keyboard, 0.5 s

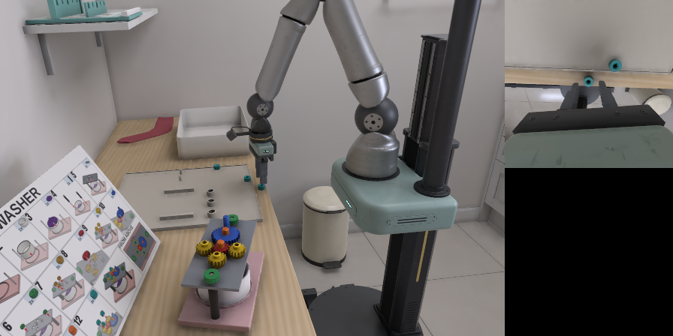R 14 530 1069, 0 100 0, -25 0 97, 38. Base. Camera 1372, -1 42 91, 100 3 0

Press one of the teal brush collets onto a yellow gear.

> f5
